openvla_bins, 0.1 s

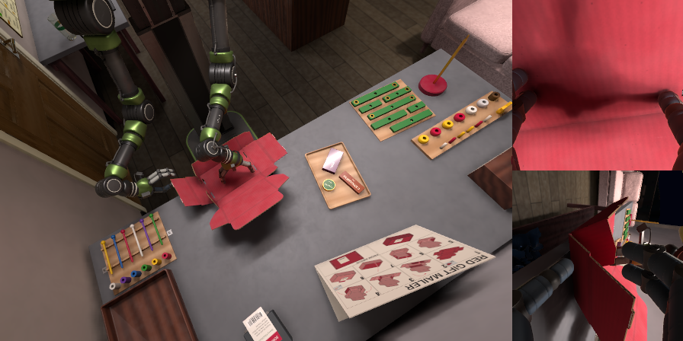R -357 34 1077, 86 -33 39, 9 -65 -76, 45, tips 0 -32 146, 12 31 147, -12 31 147. L -82 19 1124, 14 51 85, 95 -30 2, 119, tips 0 68 145, 12 -71 145, -12 -66 147. Base. Camera 1813, -11 -41 -91

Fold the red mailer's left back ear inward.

132 120 119 118 124 133 137 128 127 128 128 130 128 128 129 128 128 128 128 128 128 128 234 128 128 128 128 128 128 128 128 128 128 128 128
